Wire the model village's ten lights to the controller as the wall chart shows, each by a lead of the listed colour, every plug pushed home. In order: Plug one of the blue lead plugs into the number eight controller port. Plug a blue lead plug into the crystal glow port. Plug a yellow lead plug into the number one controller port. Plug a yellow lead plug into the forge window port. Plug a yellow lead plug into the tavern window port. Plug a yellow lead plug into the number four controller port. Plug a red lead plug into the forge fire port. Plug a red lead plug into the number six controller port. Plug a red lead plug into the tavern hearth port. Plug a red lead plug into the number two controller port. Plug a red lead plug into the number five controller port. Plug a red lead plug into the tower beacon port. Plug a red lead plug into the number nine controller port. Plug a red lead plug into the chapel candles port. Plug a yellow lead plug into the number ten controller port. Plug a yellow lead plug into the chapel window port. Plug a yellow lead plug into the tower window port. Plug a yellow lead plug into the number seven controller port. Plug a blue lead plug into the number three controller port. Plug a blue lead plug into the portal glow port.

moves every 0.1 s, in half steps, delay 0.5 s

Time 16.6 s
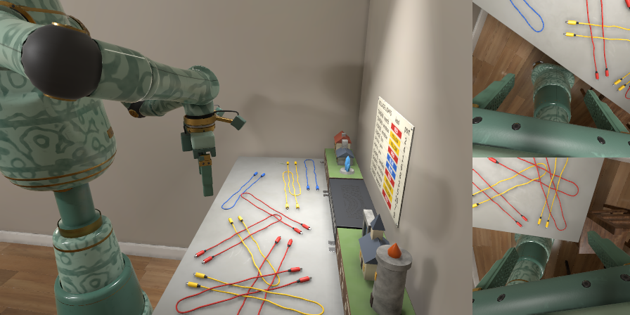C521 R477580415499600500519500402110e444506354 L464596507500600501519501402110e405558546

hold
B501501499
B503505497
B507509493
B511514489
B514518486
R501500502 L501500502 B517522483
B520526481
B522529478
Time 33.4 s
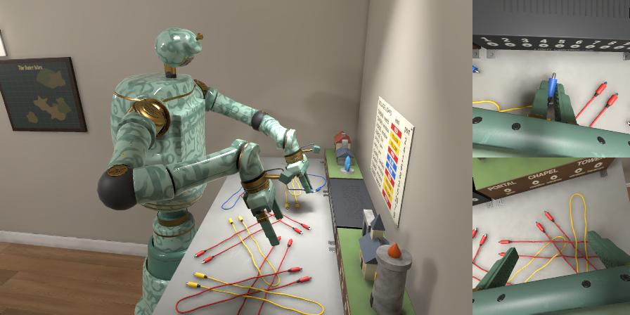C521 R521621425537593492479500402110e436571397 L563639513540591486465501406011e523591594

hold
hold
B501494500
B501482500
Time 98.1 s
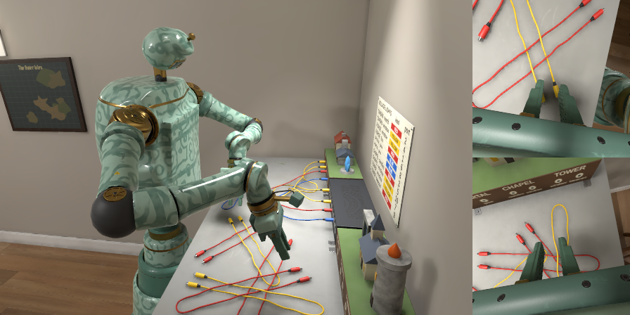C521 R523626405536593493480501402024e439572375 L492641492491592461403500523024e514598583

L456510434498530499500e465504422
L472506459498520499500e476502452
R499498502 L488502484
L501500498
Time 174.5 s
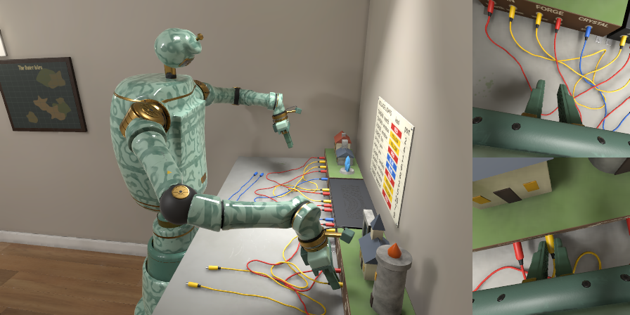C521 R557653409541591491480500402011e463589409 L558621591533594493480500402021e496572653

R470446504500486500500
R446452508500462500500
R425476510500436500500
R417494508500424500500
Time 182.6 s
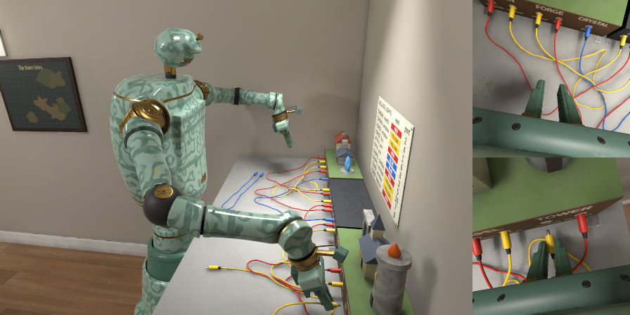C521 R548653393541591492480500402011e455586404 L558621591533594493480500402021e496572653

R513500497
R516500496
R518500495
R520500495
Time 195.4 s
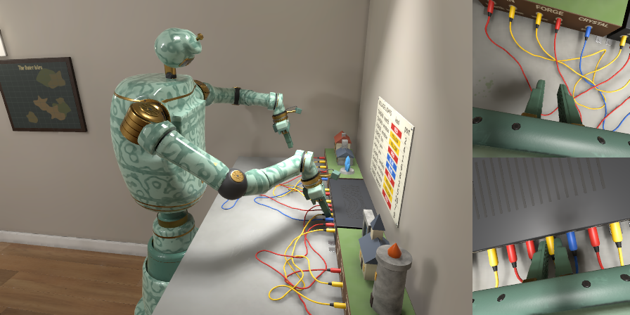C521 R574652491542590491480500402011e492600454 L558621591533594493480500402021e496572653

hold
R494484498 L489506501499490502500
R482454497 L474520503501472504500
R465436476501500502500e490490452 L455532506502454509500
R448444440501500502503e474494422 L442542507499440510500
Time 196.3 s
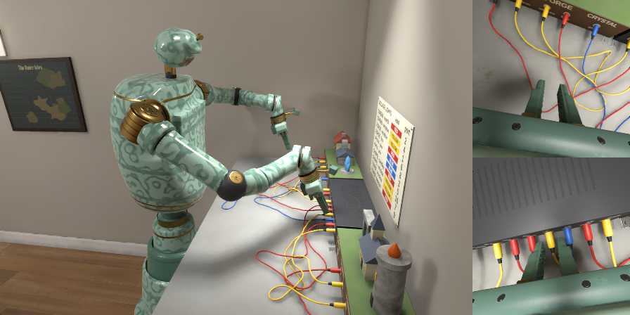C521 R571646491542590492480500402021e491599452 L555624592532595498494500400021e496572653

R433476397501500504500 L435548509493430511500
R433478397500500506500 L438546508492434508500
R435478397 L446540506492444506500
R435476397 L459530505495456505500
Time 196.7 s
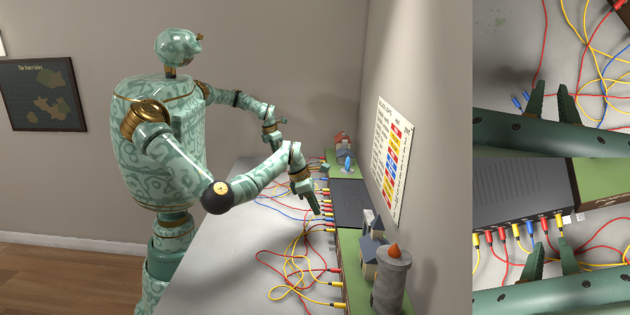C521 R558637472540591492480500402024e482598433 L541634593522597509542499409021e496575653

R433476397501500504500 L474518505497472503500
R433476397
R435476397501502504500
R438478400501502504500 L500500500
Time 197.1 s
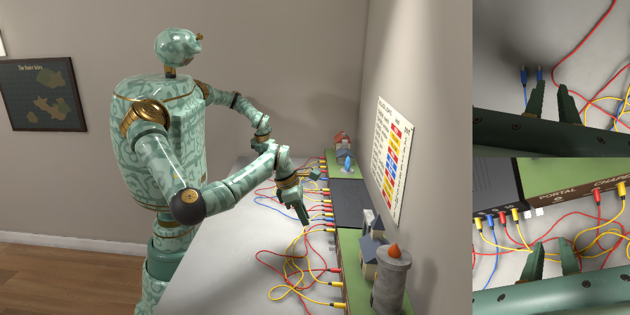C521 R544632450538592493480500402024e467594415 L528645595510599512580499440021e494577653

R445480414499500504500
R458484435
R474488460499500502500
R488494482
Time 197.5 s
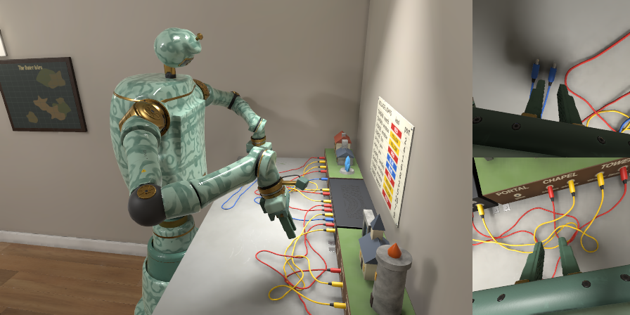C521 R530628428536593493480500402024e448584401 L523648596506599511589500455021e491578655

hold
hold
L503518505500498500500
L504538509
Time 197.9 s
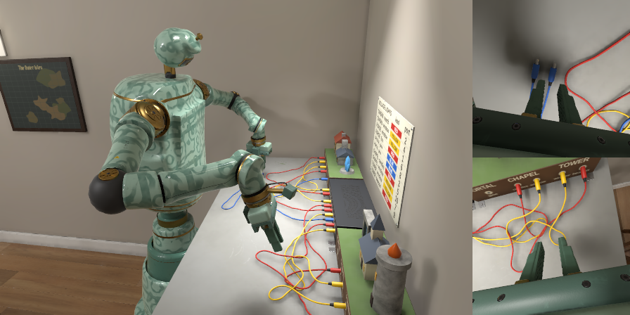C521 R520624412534594493480500402024e432572395 L523648596506599511589500455021e491578655

L504542507
L503536505498498499500
L499528502
L498520501
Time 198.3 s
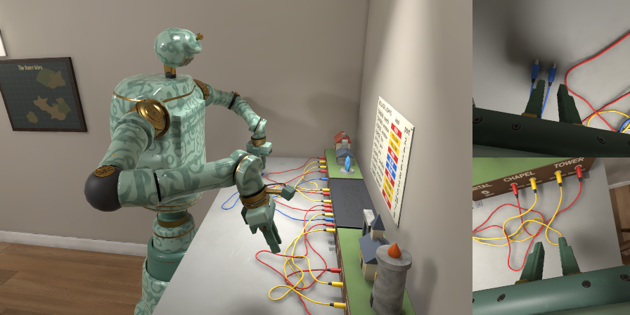C521 R519623410534594493480500402024e431570394 L524649596506599511589500455021e491578655

L500510500
L500502500
hold
L500500500500500500479
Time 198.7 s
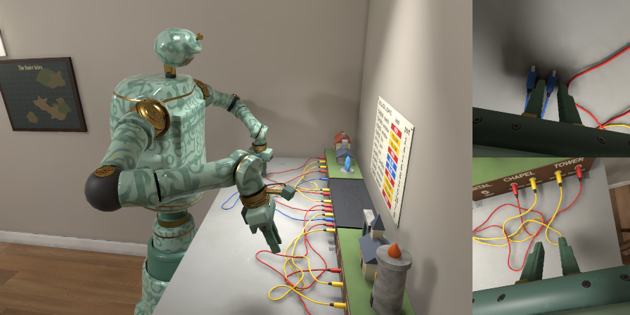C521 R519624410534594493480500402024e431570394 L524657598505599511590500456021e491581654

L500500500
hold
hold
hold
hold
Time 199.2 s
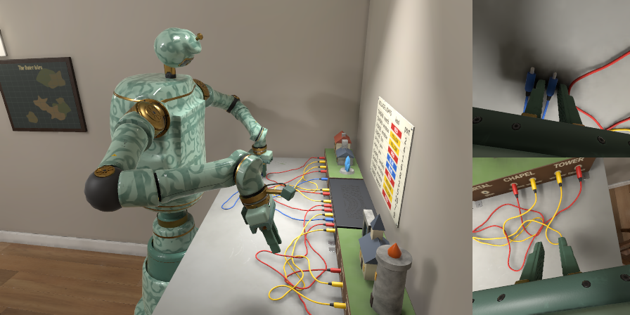C521 R519623410534594493480500402024e431570394 L524659598506599511590500456021e491582653

L500464500
L504432493500504500500
L523430461500520500500
L545448427502538501500
L559472406502550501500
L563488397500554500500
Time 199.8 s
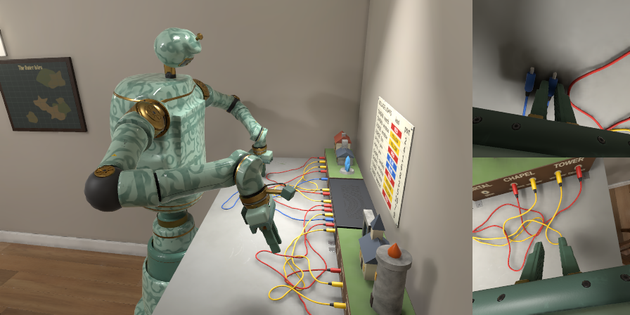C521 R519623410534594493480500402024e431570394 L524660598506599511590500456011e491582653

L564494395498554499500
L564494393499554498500
L564494393499554498500
L564496393499556498500
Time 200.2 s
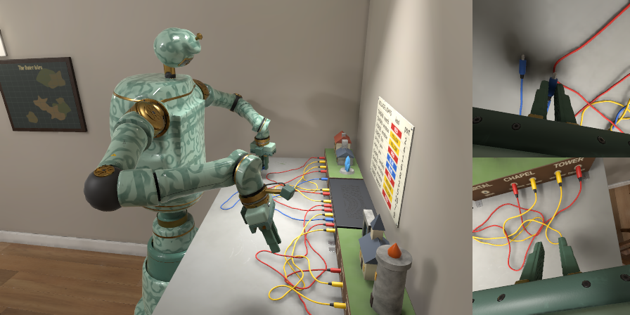C521 R519623411534594493480500402024e431570394 L529647590507599510582500443011e497581650

L564496395499556498500
L564494395499554498500
L564494395499554498500
L566498396499554498500
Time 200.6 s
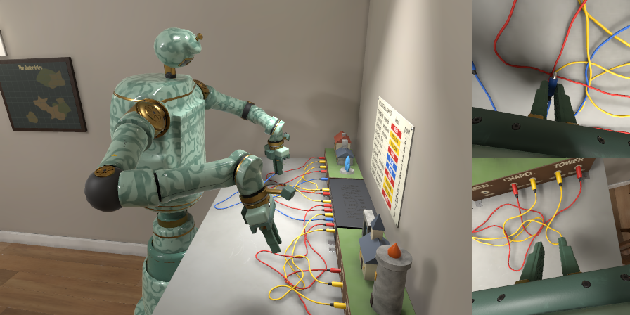C521 R519623411534594493480500402024e431570394 L543645567510599507554501416011e512588631

L565512412499544498500
L564526434497532497500
L552538460497518497500
L540538484
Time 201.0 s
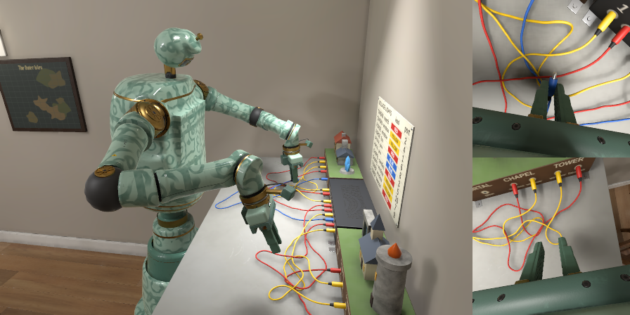C521 R519623410534594493480500402024e431570394 L557644544511599502515501401011e521590609

L521524498
hold
L501502502
hold
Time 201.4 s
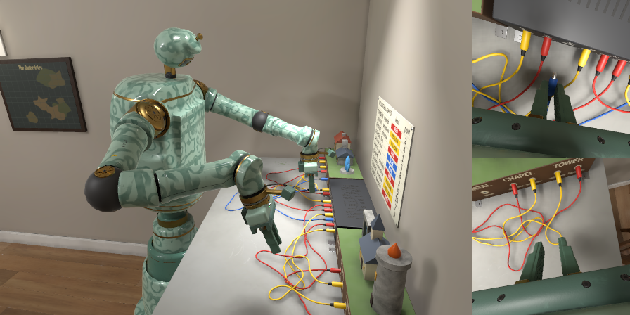C521 R519624410534594493480500402024e431570394 L570646525510599498482500402011e523590586

hold
L508500500
L515500500
L515498498
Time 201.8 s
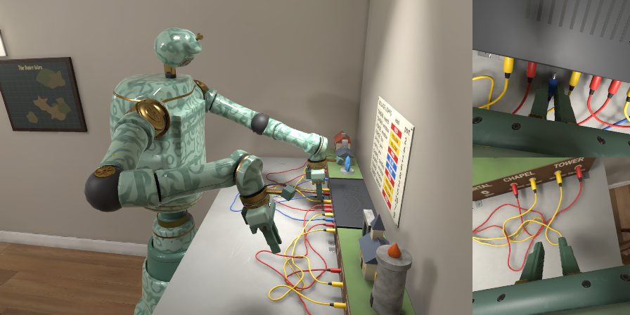C521 R519624410534594493480500402024e431570394 L576651523512599497480500402011e522590580

L513498497
L511498499
L509500498501500498500
L513500499
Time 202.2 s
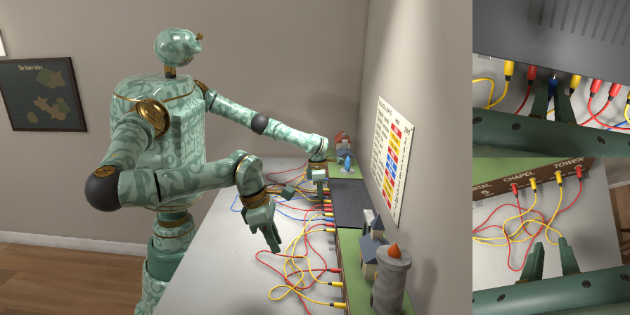C521 R519623410534594493480500402024e431570394 L577652523511599497480500402011e522590579

L515500498
L519500497
L524500496
hold
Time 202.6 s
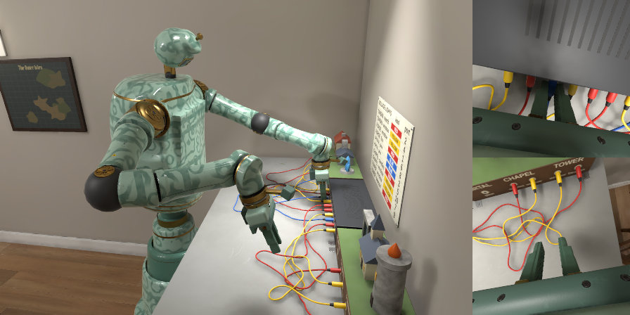C521 R519623410534594493480500402024e431570394 L579652523511599497480499402011e523589576

L515498498
L508498500
L499498502
L498498501
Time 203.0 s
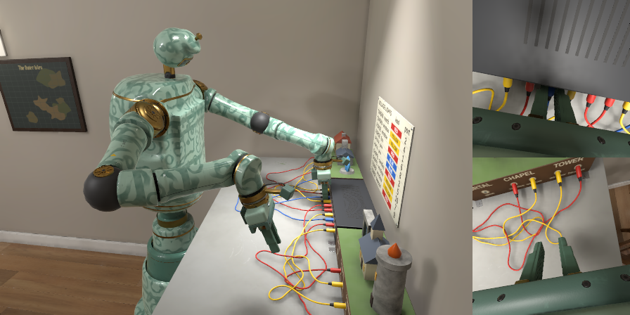C521 R519623411534594493480500402024e431570394 L581652522511599497480500402011e522587572

hold
L498498501
hold
hold
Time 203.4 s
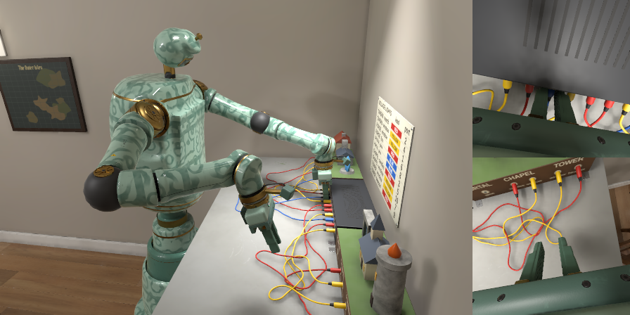C521 R519623410534594493480500402024e431570394 L581652522511599498480500402011e522587571

hold
L498498501500500500510
hold
hold
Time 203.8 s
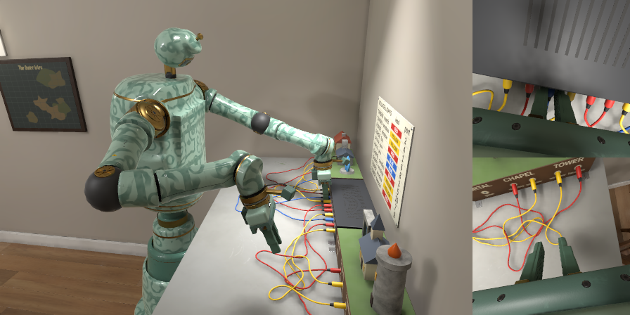C521 R519624410534594493480500402024e431570394 L581652522512599497480500402011e523588573

hold
R503500513 L493484502
R506498537 L484456506
R511494559 L475446531499492498503
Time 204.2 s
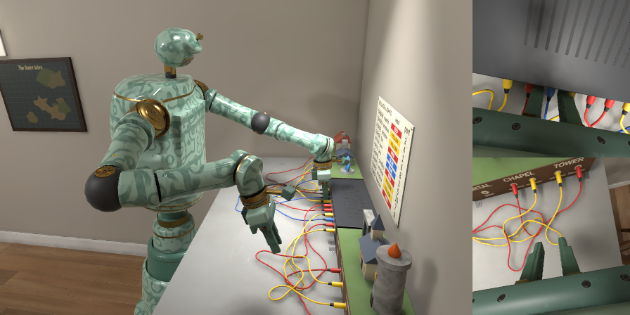C521 R519624410534594493480500402024e431570394 L581652522512599497480500402021e523588574

R515492575 L465456567498478491500
R515494573 L455476596499468489500
R511496557 L454488606499464489500
R505498535 L454496608501464488500e479500616
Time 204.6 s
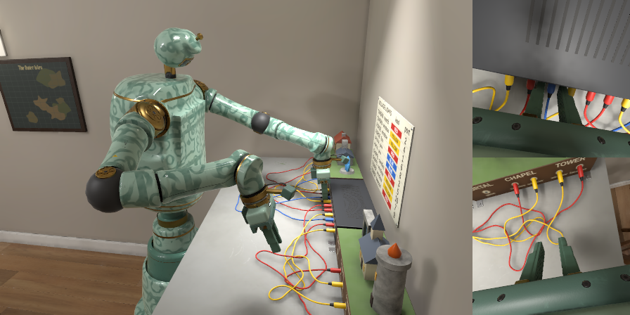C521 R519624412534594493480500402024e431571395 L580649522512599497480500402021e523588575

R502498515 L456498608503464488500
L456498608503464488500
L456498608503462488500
R498500499 L455498610505462489500
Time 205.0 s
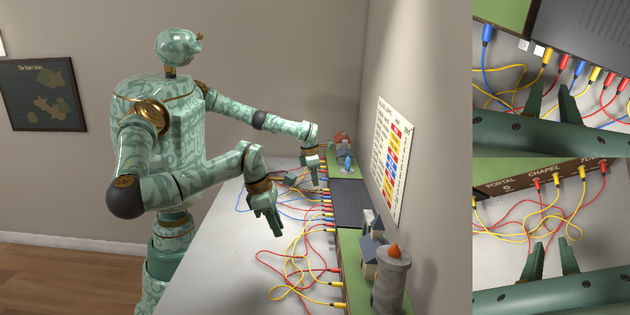C521 R523622427534594493480500402024e439577397 L573641538520598499497499400024e523590596

L455498610506464487500
L456498608508464488500
L456498608507462489500
L458496607509464490500
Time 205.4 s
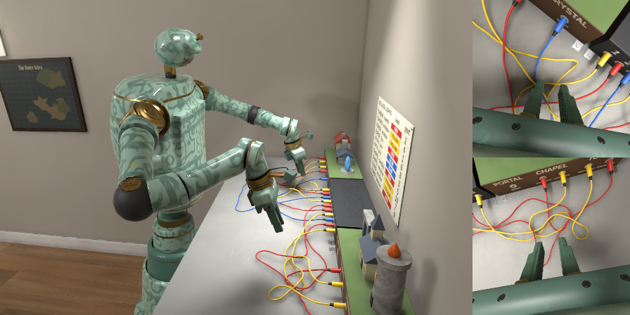C521 R523622430534594493480500402024e442579398 L564641560529595506523499403024e517590620

L459498603509466490500
L465498592508468492500
L472498571508476494500
L482500543505484497500
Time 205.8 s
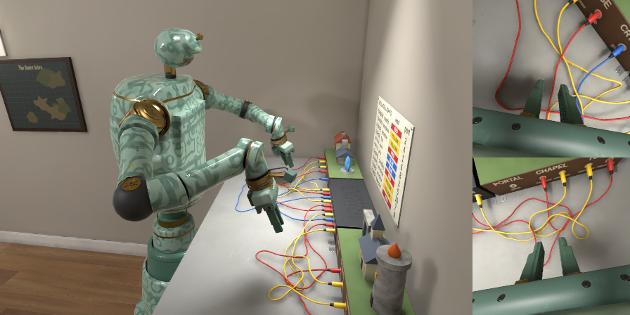C521 R523622430534594493480500402024e442579398 L554640584535592519548499413024e507586638

L491500518
hold
hold
hold
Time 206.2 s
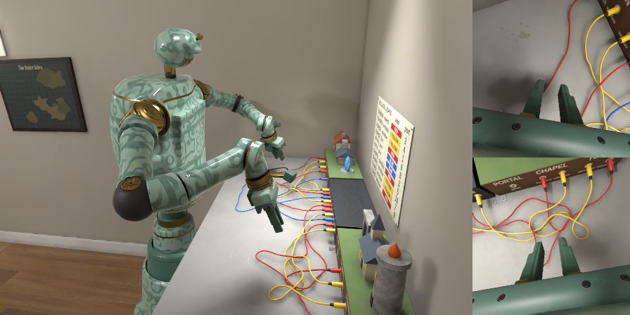C521 R523622430534594493480500402024e442579398 L546639604536588532568499426024e497581650

B500497500
B500489500
B501478500
L499496496502500499500 B501466500
B501457500
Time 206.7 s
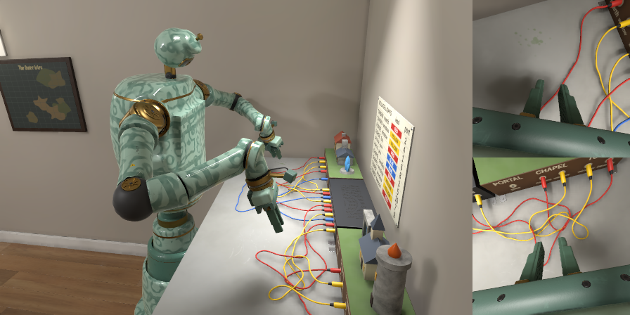C521 R523622430534594493480500402024e442579398 L545640608535587535571500430024e494579652

B501452500
B501449500
B501448500
B501450500
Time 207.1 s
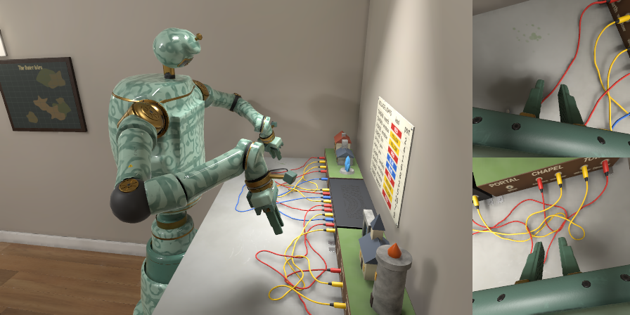C521 R522622426534594492480499402024e441579393 L544640603535587535571500430024e493579648

B501457500
B501466500
B501477500
B500489500
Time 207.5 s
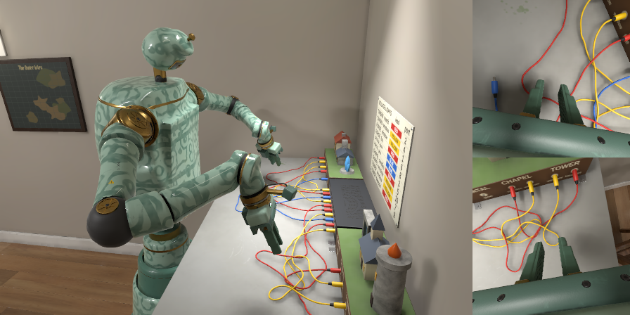C521 R519622405534594493480500402024e438579373 L540639583535586536571500430024e490579628

hold
hold
hold
hold
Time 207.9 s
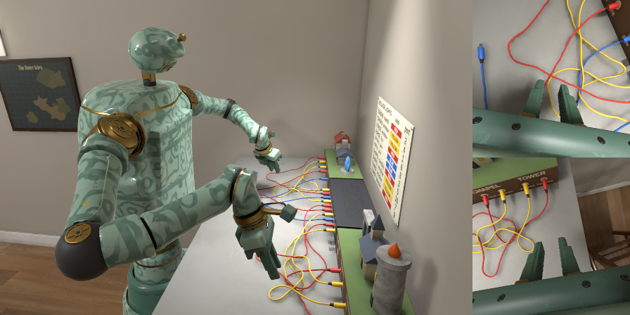C521 R515622387534594493480500402024e434579355 L537639564535586536571500430024e487579609

hold
hold
L487504525499494502500
L474510549498490501500
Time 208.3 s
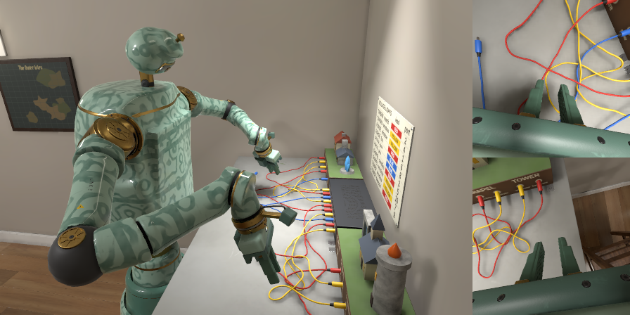C521 R515622384534594493480500402024e434579352 L537640562535586536571500430024e486579607

L460514570495484503500
L452518584495482505500
L450518590495480505500
L452518591495480503500
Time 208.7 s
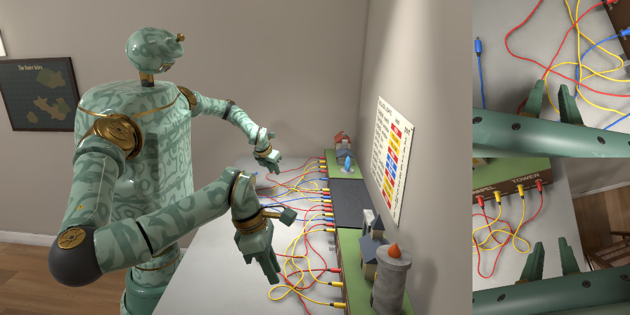C521 R515622384534594493480500402024e434579352 L537639562535586536571500430024e486579607

L453518587497480503500
L457516582497482503500
L466512563495486503500
L475508545497490503500
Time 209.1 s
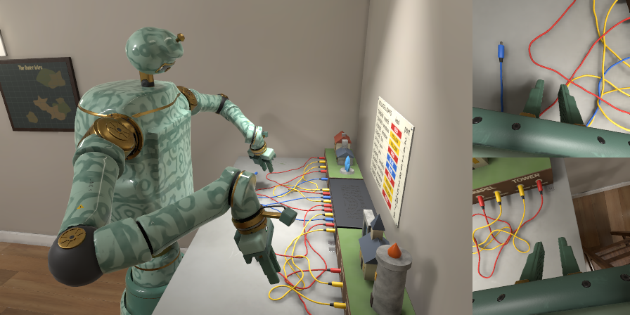C521 R515622384534594493480500402024e434579352 L529643576530588537578500438024e476572614

L488504522
L496500507500498500500
hold
hold
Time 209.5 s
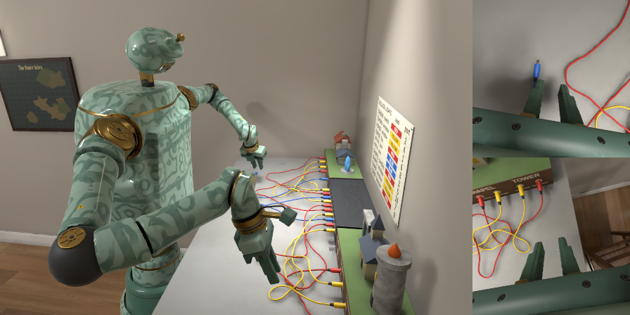C521 R515622384534594493480500402024e434579352 L519647595522590538586500450024e465560620

hold
hold
L501500498
hold
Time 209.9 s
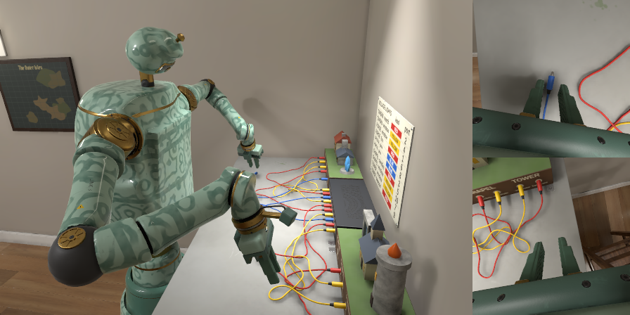C521 R515622384534594493480500402024e434579352 L516648601519591538589500454024e462556621

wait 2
L502520501
L503538503500498500500
L503542505
L501534502
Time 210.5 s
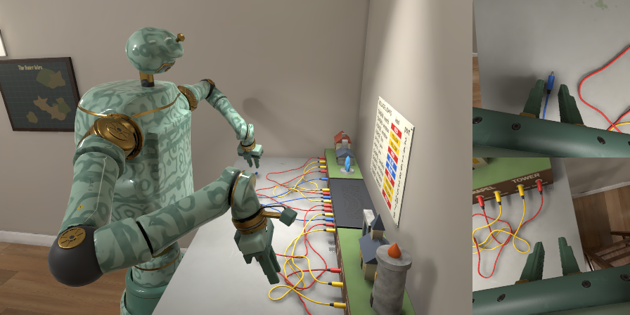C521 R515622384534594493480500402024e434579352 L516648601519591538589500454024e462556621

L500526500
L498520499
hold
L500504500
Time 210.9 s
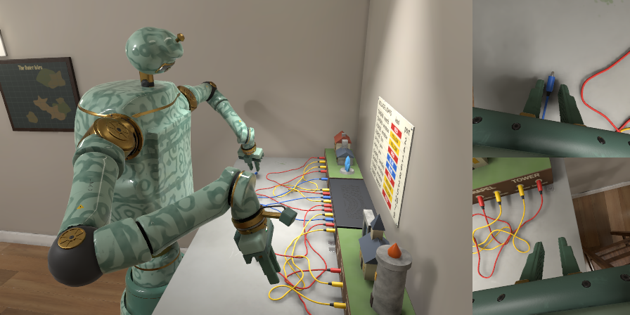C521 R515622384534594493480500402024e434579352 L517653602519591538589500455024e464559620

hold
L498500499500500500476
hold
hold
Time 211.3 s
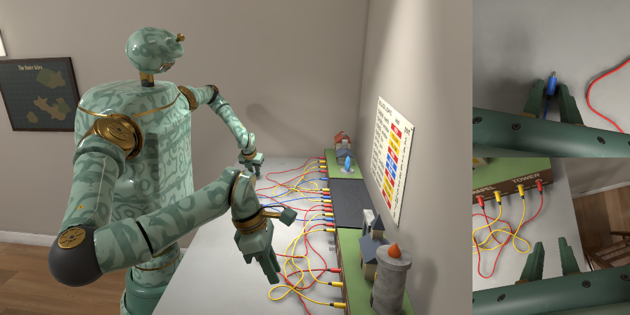C521 R515622384534594493480500402024e434579352 L517659602519591538589500455024e466563620

hold
hold
hold
L500466500
L502434492500502500500
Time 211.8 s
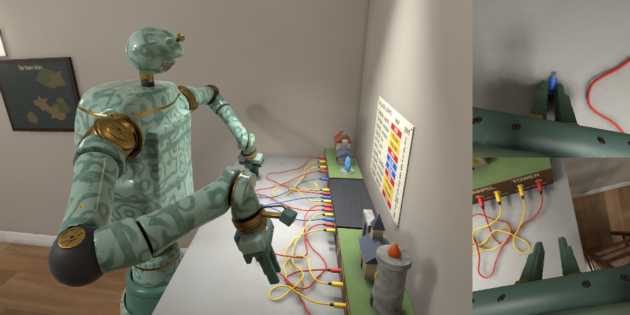C521 R515622384534594493480500402024e434579352 L517659602519591538589500455011e466563619

L509432459500510500500
L518448420500518500500
L524470397500524500500
L529488386500526500500
L528496381500528500500
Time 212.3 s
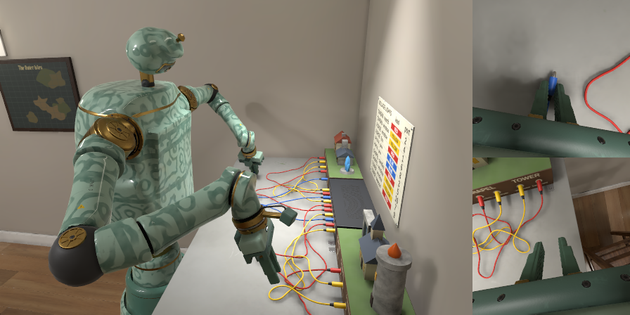C521 R515622384534594493480500402024e434579352 L517654601519591538589500455011e465561620

L526498381500528500500e568570456
L526498383500528500500e570562449
L526498381499528498500e571560438
L526498381499528498500
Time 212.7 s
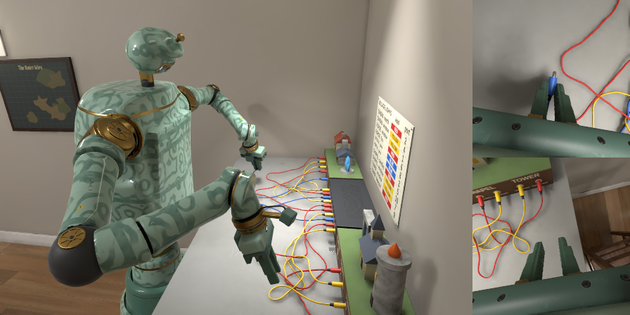C521 R515622384534594493480500402024e434579352 L521645584524591535582500443011e467563619

L526498383500528500500
L526496383500530500500
L526498383498530499500
L526498383498528499500
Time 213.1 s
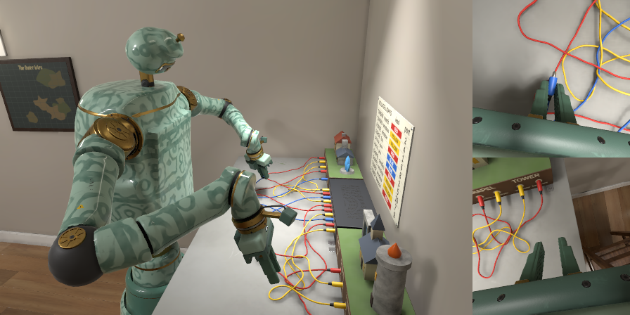C521 R515622384534594493480500402024e434579352 L527645558531591529568500427011e482578610

L526498381498528499500
L524496380498528499500
L526496383499528498500
L526498383499528498500
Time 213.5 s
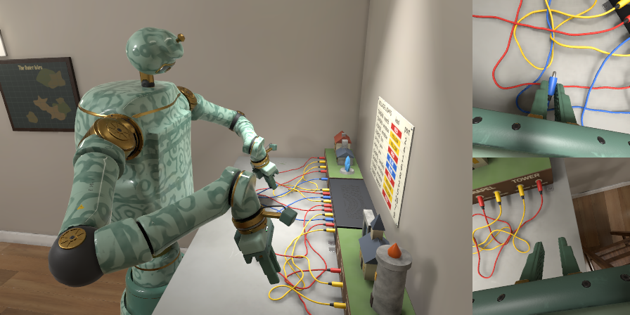C521 R515622384534594493480500402024e434579352 L532644533536591522551500414011e496589594

L526498383498528499500
L526498383498530499500
L526498383498530499500
L525496385498528499500
